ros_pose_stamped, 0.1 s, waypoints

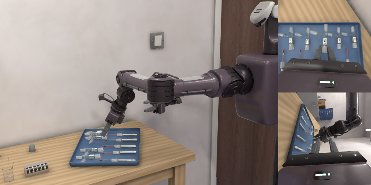R 449 371 149, -34 94 0, 0 0 100, 30. L 452 593 65, 30 40 -87, 80 -60 0, 18. Camera -915 1177 633, 84 -47 -25, -50 -87 -3
right_pose: {position: {x: 0.4493, y: 0.3711, z: 0.1494}, orientation: {x: 0.123, y: -0.695, z: -0.697, w: 0.122}}
right_gripper: {position: 0.0301}
left_pose: {position: {x: 0.4521, y: 0.5927, z: 0.0648}, orientation: {x: -0.863, y: -0.434, z: -0.231, w: 0.115}}
left_gripper: {position: 0.0184}

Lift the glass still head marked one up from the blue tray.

right_pose: {position: {x: 0.4489, y: 0.3716, z: 0.1494}, orientation: {x: 0.125, y: -0.696, z: -0.697, w: 0.119}}
left_pose: {position: {x: 0.4449, y: 0.5785, z: 0.0775}, orientation: {x: -0.924, y: -0.283, z: -0.248, w: 0.073}}
left_gripper: {position: 0.0001}
